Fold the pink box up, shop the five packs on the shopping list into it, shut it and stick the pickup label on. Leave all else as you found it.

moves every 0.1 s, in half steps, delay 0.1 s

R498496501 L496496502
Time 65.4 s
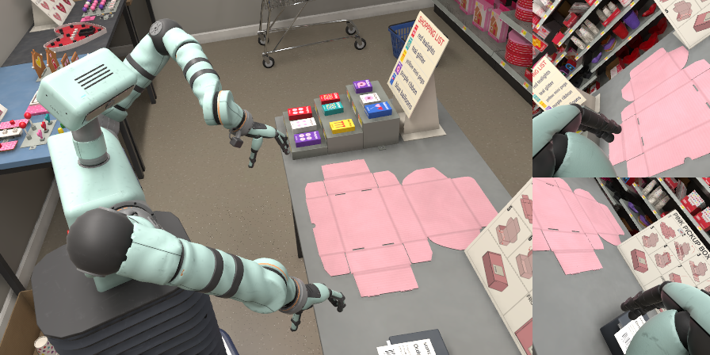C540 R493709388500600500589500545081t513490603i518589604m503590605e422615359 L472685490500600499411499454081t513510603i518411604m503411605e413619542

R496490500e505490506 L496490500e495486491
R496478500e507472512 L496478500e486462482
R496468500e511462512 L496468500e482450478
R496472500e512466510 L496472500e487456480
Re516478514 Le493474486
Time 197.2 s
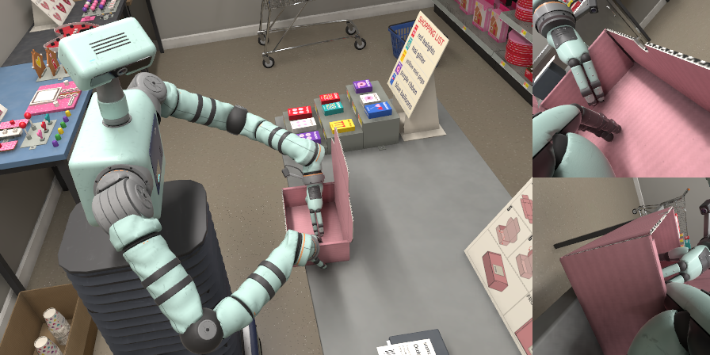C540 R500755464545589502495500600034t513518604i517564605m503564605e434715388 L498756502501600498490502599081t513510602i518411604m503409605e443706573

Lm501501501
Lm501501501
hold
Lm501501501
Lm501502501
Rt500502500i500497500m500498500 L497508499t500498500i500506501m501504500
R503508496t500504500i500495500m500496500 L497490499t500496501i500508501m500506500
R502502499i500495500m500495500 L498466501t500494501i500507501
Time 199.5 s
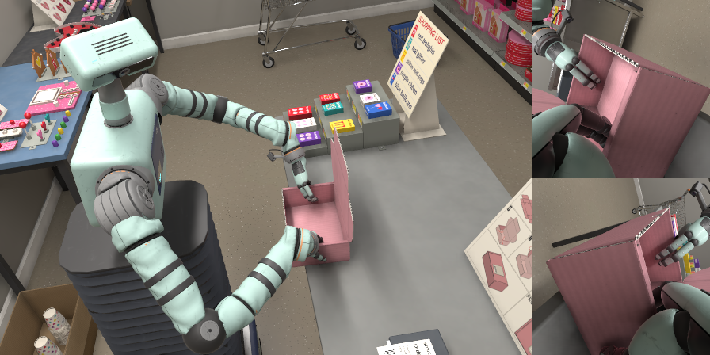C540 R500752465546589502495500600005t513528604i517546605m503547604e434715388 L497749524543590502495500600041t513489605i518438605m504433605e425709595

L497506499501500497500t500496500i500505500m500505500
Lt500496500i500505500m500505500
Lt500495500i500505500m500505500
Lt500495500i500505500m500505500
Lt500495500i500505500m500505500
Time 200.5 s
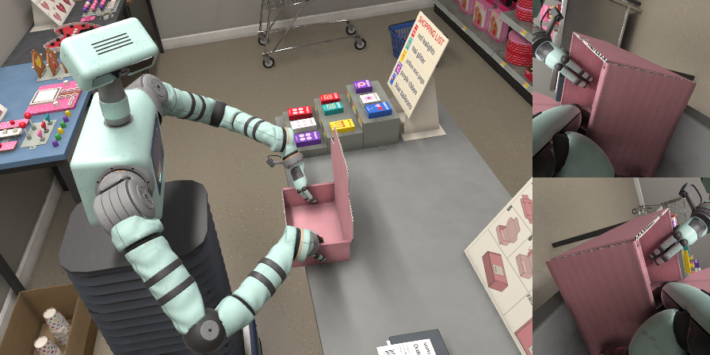C540 R500752465546589502495500600005t513528604i517546606m503546604e434715388 L497752524547588502495500600013t513476605i518453606m504449605e423711595

Lt500494500m500505500
Lt500499500m500505500
Lt500498499i500502499
Lt500492498i500506499m500502499
L496498502t501487496i499509498m500503498
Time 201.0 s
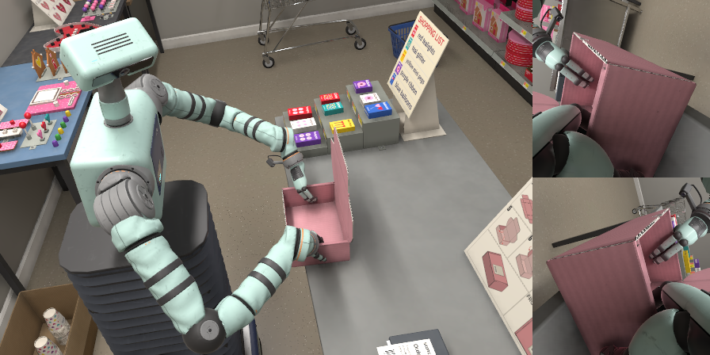C540 R500752465546589502495500600005t513528604i517546606m503547604e434715388 L497752524547588502495500600008t513474605i518453605m504454606e423711595

Lt501483494i499510496m500504497
Lt501485495
hold
Li499510496
B502502500
B510509500
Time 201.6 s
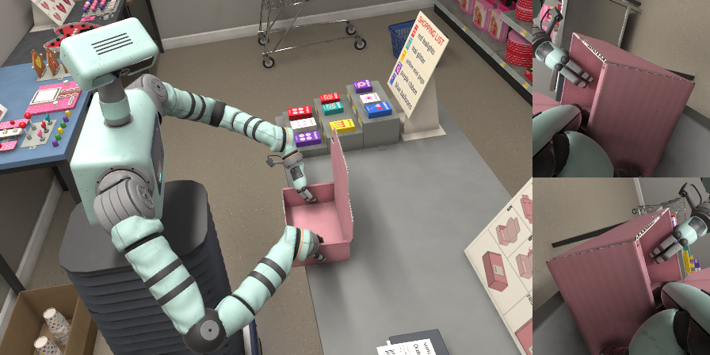C540 R500752465546589502495500600005t513529604i517546606m503547604e434715388 L497752524547588502495500600005t513471605i517454605m503454605e423711595

B520518499
B530527499
B537534499
B542538498
B544539498
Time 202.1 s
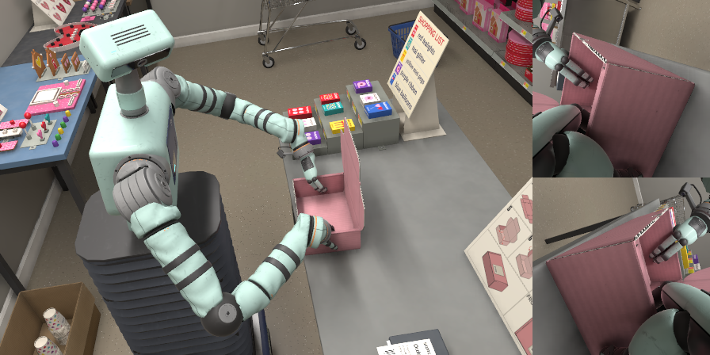C540 R511752478546589502495500600005t513529604i517546606m503547604e445715401 L508752536547588502495500600005t513471605i517454606m503454605e434711607

B542538498
B539535498
B533530498
B524522499
B513512500
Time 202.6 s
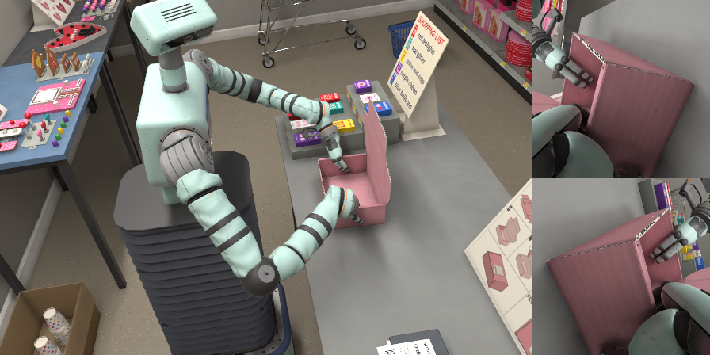C540 R531752499546589502496501600005t513528604i517545606m503546604e463715422 L528752558547588501496501600005t512471605i517454606m503454605e455711629

hold
hold
hold
hold
hold
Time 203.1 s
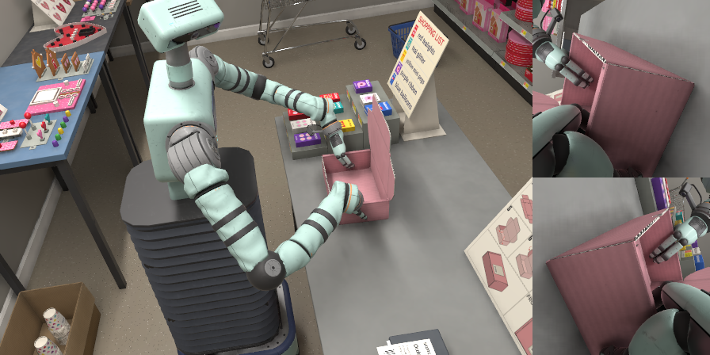C540 R533752501547588502496500600005t513528604i517545606m503546604e466715426 L530752560547588502496500600005t512471605i517454606m503454605e458711632

hold
hold
hold
Rt501510497i500492497m501498500 Lt501489497i500508497
Rt500504499i500497499m500499500 Lt501496499i500503499m500502499
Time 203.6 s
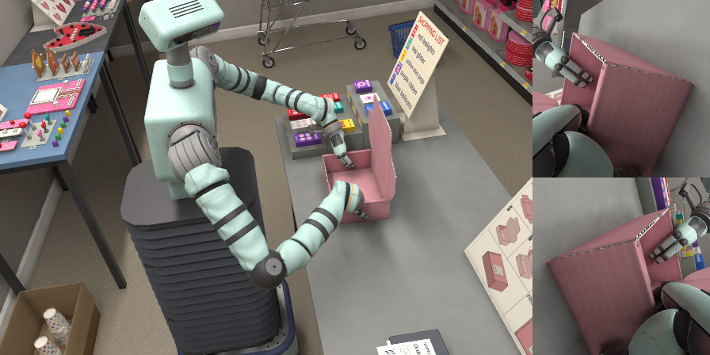C540 R533752502546589502496500600005t513528604i517545606m503546604e466715426 L531752561547588502496500600005t512471605i517454606m503454605e458711632

Rt500499500i500501500m500500499 Lt500501500i500499500m500499500
Rt500499500m499501499 Lt500501500
Rt500498500i500502500m500502500 Lt500502500i500498500m500498500
Rt500498500i500502500m500503500 Lt500502500i500498500m500497500
Rt500495500i500506500m500506501 Lt500505500i499494500m500494500
Rt500490500i500515499m500511500 Lt500509500i500487499m500489500
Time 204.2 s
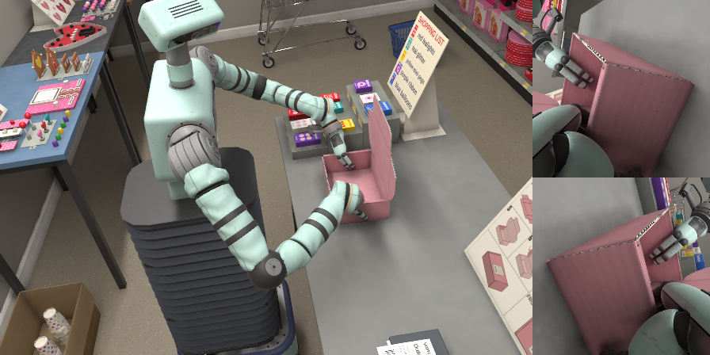C540 R533752502546589502496500600011t512525604i518549606m503549604e466715426 L530752561547588502496500600011t512474605i517451606m503450605e458711632

Rt500486500i500518499m500514500 Lt500514500i500484500m500485500
Rt500483500i500519500m500515501 Lt500516500i501482500m500484500
Rm500514501 Lt500518500i501483500m500482500
Rt500494500 Lt500518500i501483500m500482500
Rt500498500 Lt500511499
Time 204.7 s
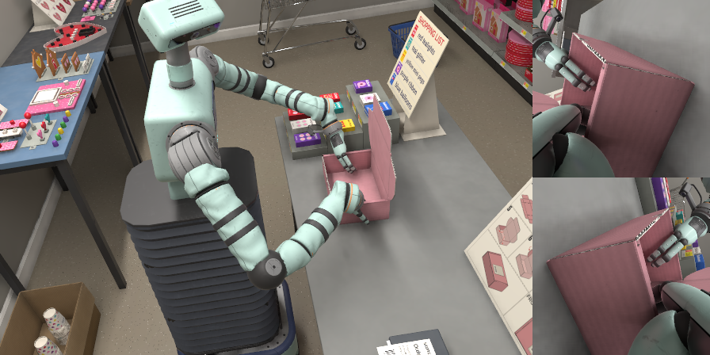C540 R533752502546589502496500600051t512507605i518571606m503569606e466715426 L530752561547588502496500600055t512495605i517427606m503428606e458711632

hold
R498496501
hold
R498492501 L498494501
R500480500 L498478501
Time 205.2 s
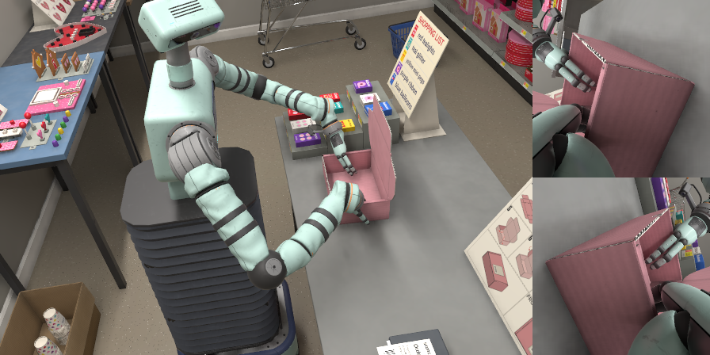C540 R533752502546589502496500600054t512506605i518572606m503572606e466715426 L530752561547588502496500600072t512503604i518418606m503418606e458711632

R501466497 L497456499
R501450497 L499432498
R501434497 L499416503
R500422491502502504500 L495416525499500503500
R497420486502504508500 L493428551499500507500
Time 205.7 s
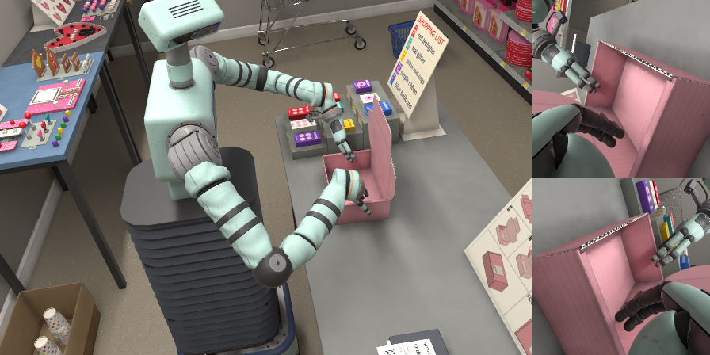C540 R534740501546589502496500600054t512506605i518572606m503572606e470710423 L530736562547588502496500600072t512503604i518418606m503418606e461704636

R494440471504510516500 L490456575500500509500
R493468456506516524500 L486484593499500512500
R494482449505518527500e491474475 L485498601499500514500e458474540
R494486449505518527500 L486500602500500513500e460478535
R494486446505520527500 L486502602500500513500
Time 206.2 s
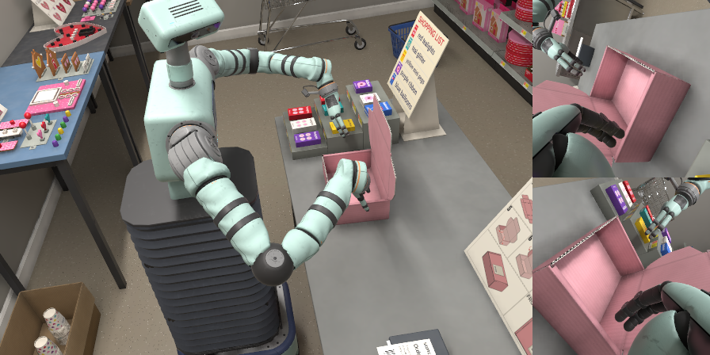C540 R532729491529596501509497600054t512506605i518572606m503572606e471699416 L527729584538593501496501600072t512503604i518418606m503418606e454693648

R494486446506520529500 L482502602500500513500
R494486451505518527500 L471502599499500512500
R493488456505516522500 L456504593500500509500
R493490465505512518500 L441506585500500509500
R496490475502508512500 L431506579500500509500
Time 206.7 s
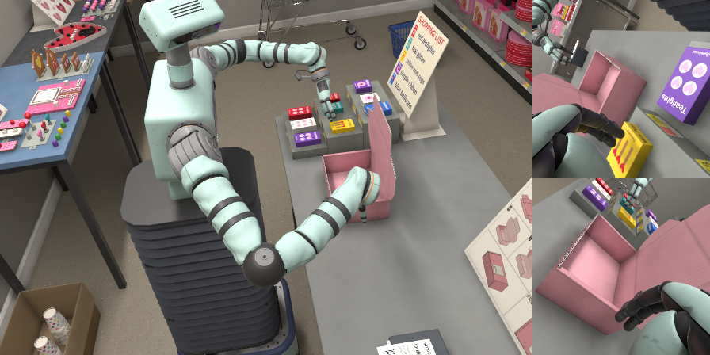C540 R530726478506600503527495596054t512506605i518572606m503572606e468691409 L518730611528596501496501600072t512503604i518418606m503418606e441685657

R497494486499504507500 L428506574501500506500
L427508572501500506500
L430508569501500506500
L437506565501500506500
L448504552
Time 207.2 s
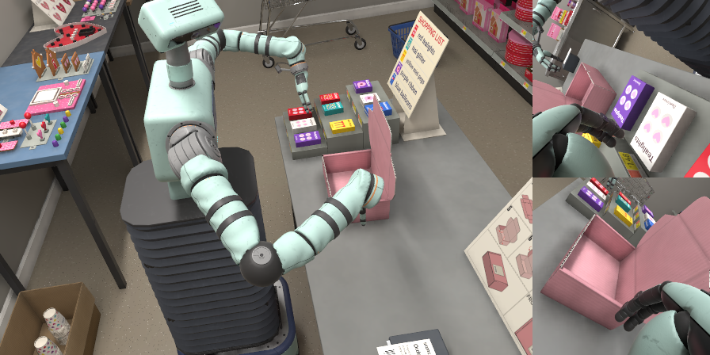C540 R530725475501600503529497596054t512506605i518572606m503572606e467689407 L499732630523597501496500600072t512503604i518418606m503418606e422675662

L462502536500500504500
L478500518
hold
hold
L498498501
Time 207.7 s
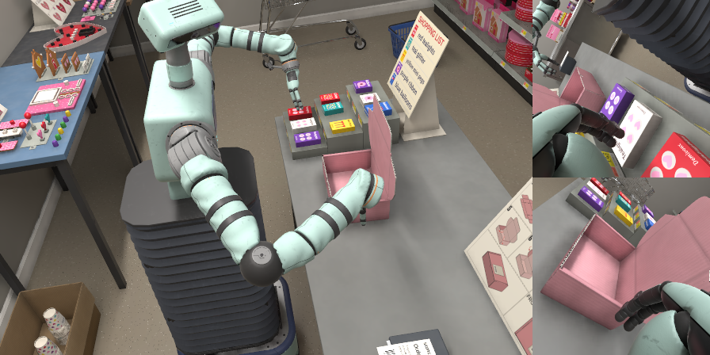C540 R530725475501600503529497596054t512506605i518572606m503572606e467689407 L493733637521598500496500600072t512503604i518418606m503418606e416670663

L498500501
L498514505
L498530510500498500500
L500540509
L500540504
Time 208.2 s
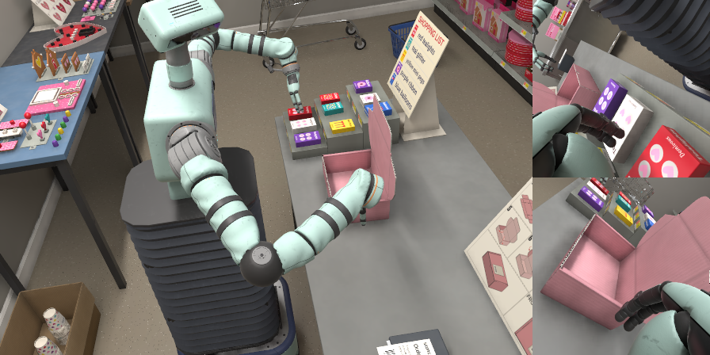C540 R530725475501600503529497596054t512506605i518572606m503572606e467689407 L493738639521598501495501600072t512503604i518418606m503418606e416673663

L499536503
L498532501
L497518499
hold
hold
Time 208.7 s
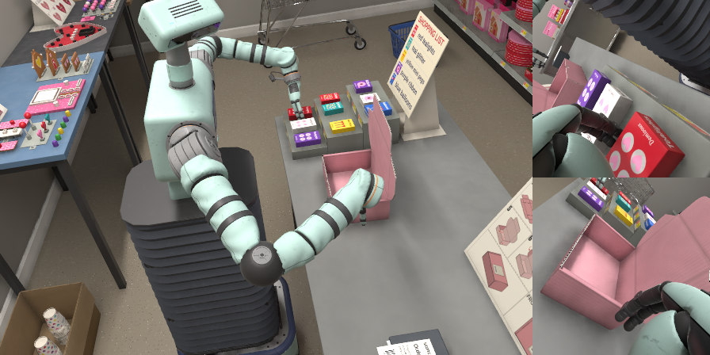C540 R530725475501600503529497596054t512506605i518572606m503572606e467689407 L493747639521598501495501600072t512503604i518418606m503418606e417681662

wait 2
Lt500496501m500502500
Lt500494501i500503500m500504500
Lt500494500
Li500503500m500504500
Lt500497500i500503500m500505500
Lt500496500
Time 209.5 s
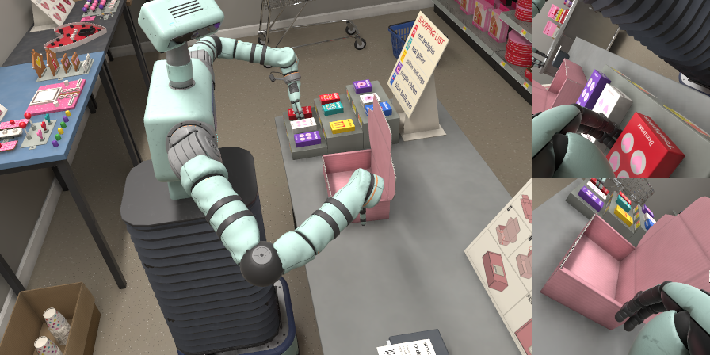C540 R530725475501600503529497596054t512506605i518572606m503572606e467689407 L493747639521598501495500600063t512497605i518422606m503422606e417681662

Lt500496500i500503500m500505500
Lt500496500i500503500m500505500
Lt500496500m500505500
Lt500496500i500503500m500505500
Lt500501500m500501500
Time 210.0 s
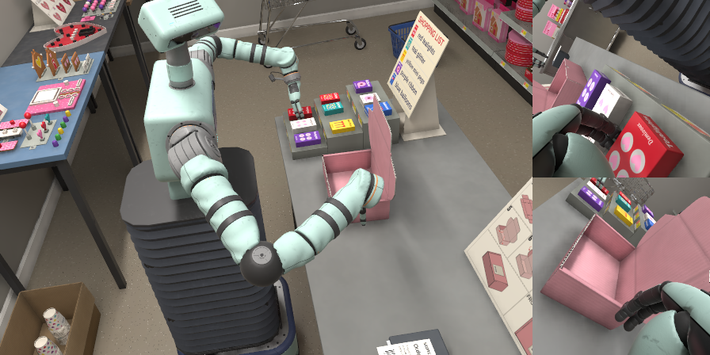C540 R530725475501600503529497596054t512506605i518572606m503572606e467689407 L493747639521598501495500600052t512492605i518426606m503430606e417681662

Li500503500
Li500503500
hold
Li500503500
Li500503500
Li500504500
Lt501495500i500502499m500502499
Lt501488499i500505499m500504499
Lt501481498i500509499m500506499
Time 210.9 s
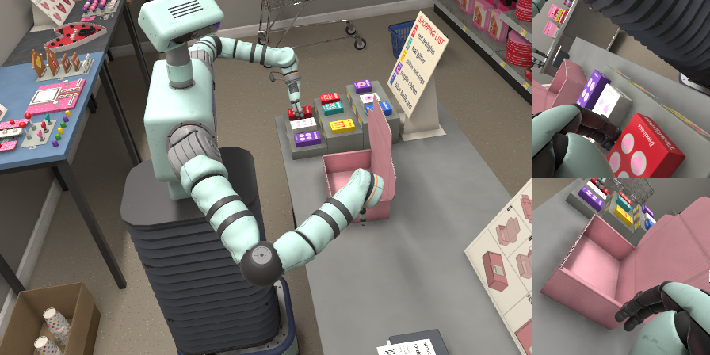C540 R530725475501600503529497596054t512506605i518572606m503572606e467689407 L493747639521598501495500600050t512494605i518432606m503430605e417681662

L499496498t501483498
L499476498t501483498i500512499m501508499
L499454498
L509440486
L522438473
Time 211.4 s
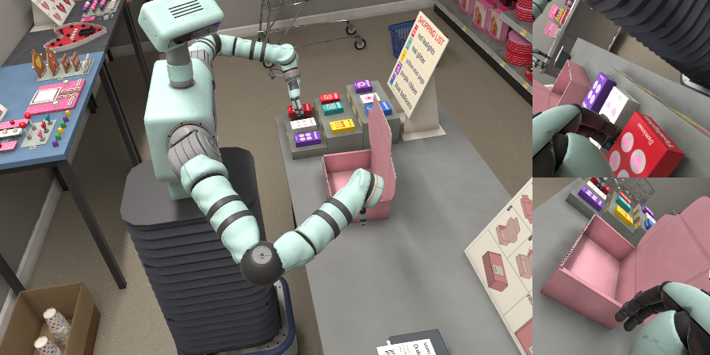C540 R530725475501600503529497596054t512506605i518572606m503572606e467689407 L493742639521598501494500600047t513491604i518432605m504432605e417677662

L544456450
L560476430
L569484421
L570486418
L569486416
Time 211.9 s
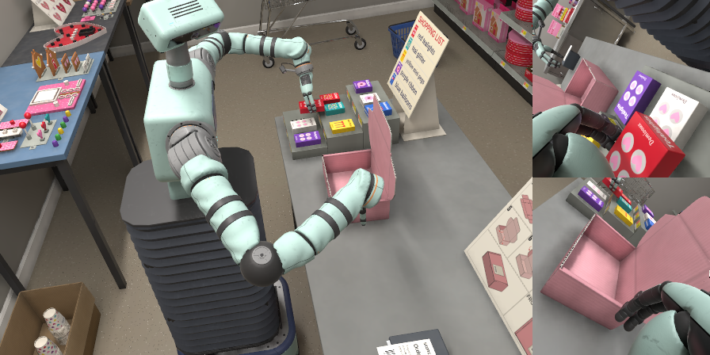C540 R530725475501600503529497596054t512506605i518572606m503572606e467689407 L507733625520598501495500600047t513491604i518432605m504432605e429679661

L566486415
L554490408
L541492402
L525492397
L513494391
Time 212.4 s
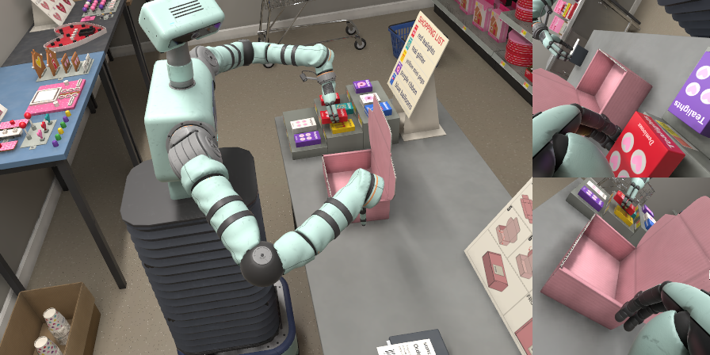C540 R530725475501600503529497596054t512506605i518572606m503572606e467689407 L523731600520598501495500600047t513491604i518432605m504432605e450687653

L507496393
L505496393
L507498393
L506496391499500498500
L505496393
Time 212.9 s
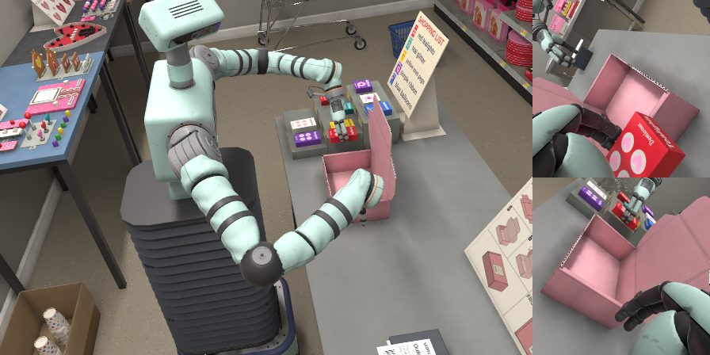C540 R530725475501600503529497596054t512506605i518572606m503572606e467689407 L527730571520598501495500600047t513491604i518432605m504432605e464692641

L504502396
L503522412
L504546435
L501562463
L499570489
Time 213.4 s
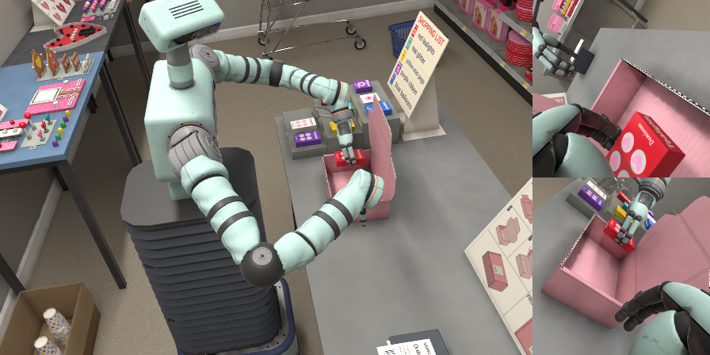C540 R530725475501600503529497596054t512506605i518572606m503572606e467689407 L529736545520598501495500600047t513491604i518432605m504432605e476697625

L498566501
L499556503
L498542501
L496530502
L496514502
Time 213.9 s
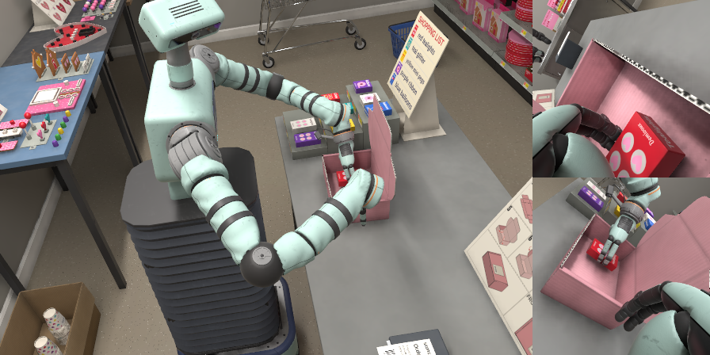C540 R530725475501600503529497596054t512506605i518572606m503572606e467689407 L529752544520598501495500600047t513491604i518432605m504432605e473706620

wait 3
L498498501
Lt500490499i499506499m500504499
Lt500499500i500501500m500501500
Lt500501500i500499500m500499500
Lt500501500i500498500m500498500
Lt500501500i500498500m500497500
Lt500502500i500497500m500497500
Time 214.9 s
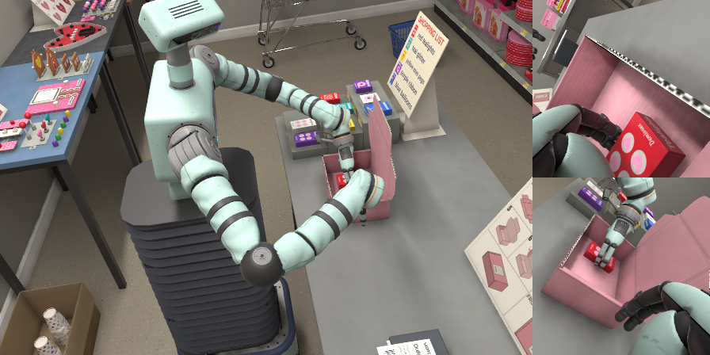C540 R530725475501600503529497596054t512506605i518572606m503572606e467689407 L529755544521598501495500600052t513494604i518430605m504430605e472707620

Lt500508500i500492500m500492500
Lt500506500
Lt500504500
hold
L499488503
L499468503
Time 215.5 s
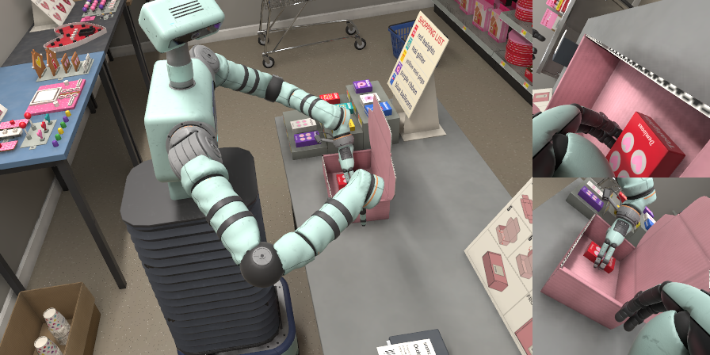C540 R530725475501600503529497596054t512506605i518572606m503572606e467689407 L529755544521598501495500600066t513500605i518422605m504422605e472707620

L498446501t500499500
R498496501 L498426501
L497414506
L497410520
L495420541
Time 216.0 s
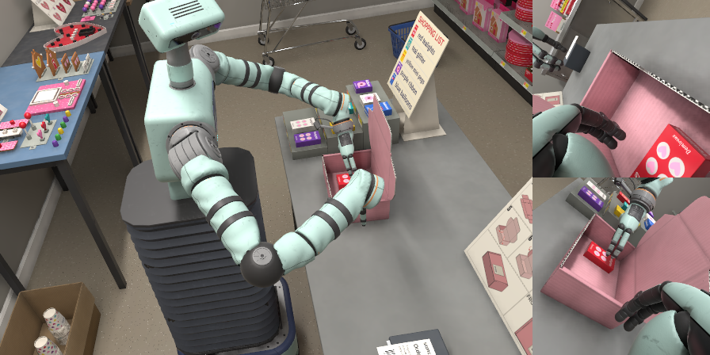C540 R530725475501600503529497596054t512506605i518572606m503572606e467689407 L529740544521598501495500600065t513500604i518422605m504422605e475699624

L492446570
L490470593
L490484600
L490488600
L491490602
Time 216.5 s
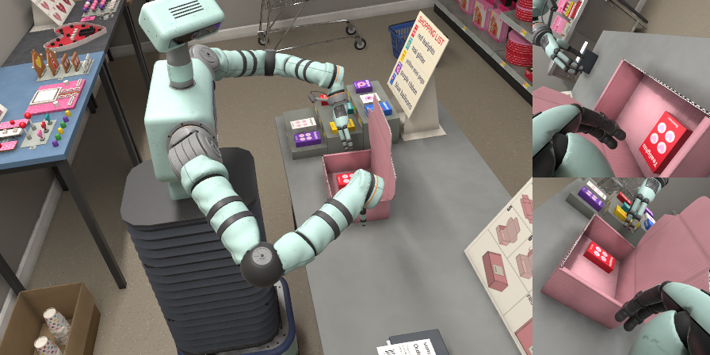C540 R530725475501600503529496596054t512506605i518572606m503572606e467689407 L527727563521598501495501600065t513499604i518422605m504422605e469690638

L490492600501498502500
L490492600
L491490599e454486533
L491490599
L489492599
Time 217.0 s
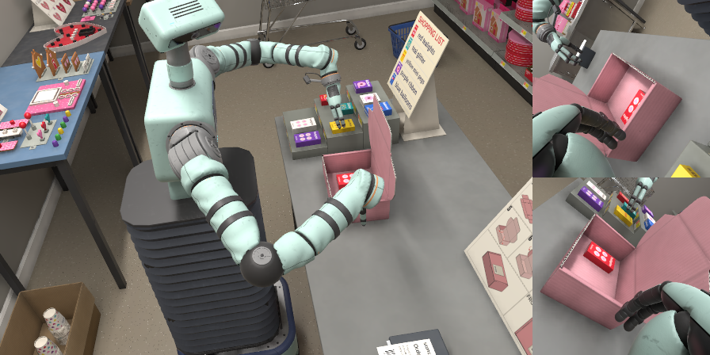C540 R530725475501600503529497596054t512506605i518572606m503572606e467689407 L525725588521598501494501600065t513499604i518422605m504422605e455685651

L491496599
L492498597
L494500587
L494502575
L497502558
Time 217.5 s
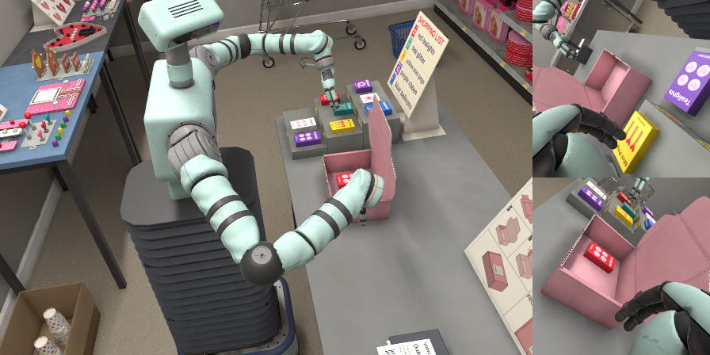C540 R530725475501600503529497596054t512506605i518572606m503572606e467689407 L523724615521598501494501600065t513499604i518422605m504422605e445681657

L496500536
L497498515502498499500
hold
hold
hold
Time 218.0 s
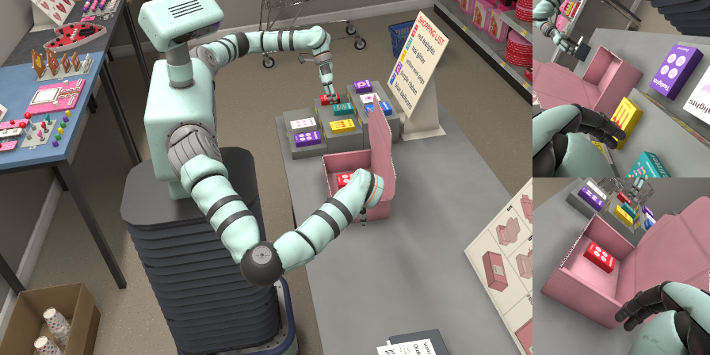C540 R530725475501600503529497596054t512506605i518572606m503572606e467689407 L523725626521598501493500600065t513499604i518422605m504422605e443680658

hold
L513506495
L529514491
L539520488500502500500
L539524488
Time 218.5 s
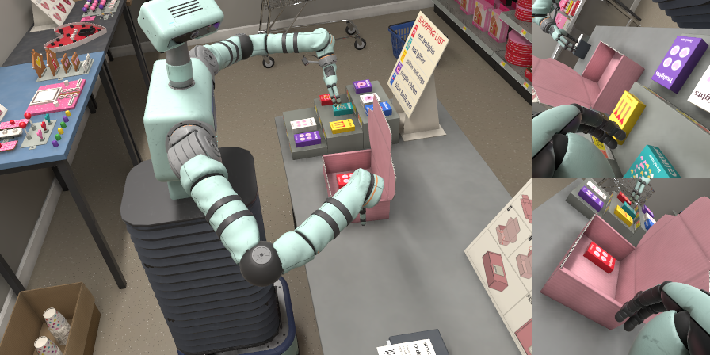C540 R530725475501600503529497596054t512506605i518572606m503572606e467689407 L527727625521598501493500600065t513499604i518422605m504422605e446682656

L528528492500500500500
L512532498
L502532499
L497528499
L497516499
